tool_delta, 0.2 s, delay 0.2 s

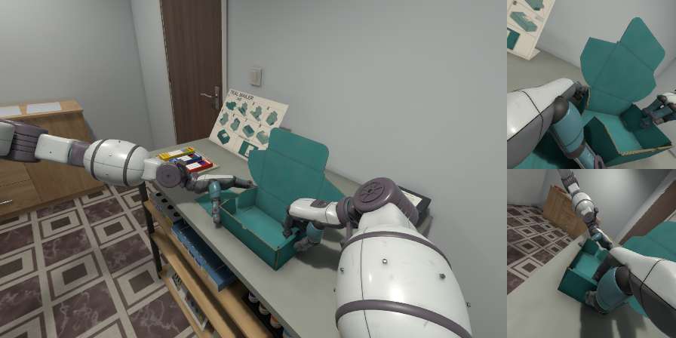R 131 451 443, -13 98 14, -67 -19 72, 0, tips 23 46 152, 24 74 154, 9 56 79. L -15 475 602, 64 44 -63, -72 5 -70, 119, tips 22 33 141, 30 -148 142, 6 -148 143. Base. Camera 509, 3 48 88, 100 -5 0

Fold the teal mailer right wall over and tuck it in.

R499499501484500500501t503517495i503480493m500500500 L500500500t501500499i500500500m500500500 B500500500
